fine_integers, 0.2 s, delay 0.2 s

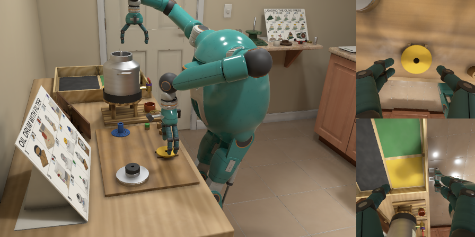R 363 -360 274, 0 -1 -100, -100 6 0, 108, tips 0 -63 145, 12 62 147, -12 62 146. L 371 395 59, -1 0 -100, 1 -100 0, 88, tips 0 53 145, 12 -52 146, -12 -52 147. Base. Camera 674 1483 683, -27 -87 -42, -96 28 4
36273,-35966,27396,21517,-22794,86,10785,0,-6292,14538,1152,6214,14657,-1151,6191,14650,37060,39522,5893,-31382,-179,155,8801,0,5313,14533,1151,-5209,14636,-1151,-5188,14667,0,0,0

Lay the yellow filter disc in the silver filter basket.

36287,-35980,27410,21517,-22792,86,10821,0,-6314,14533,1152,6319,14645,-1151,6269,14637,37115,39471,5789,-31366,-137,119,8813,0,5259,14534,1152,-5246,14633,-1151,-5236,14664,1,-2,0
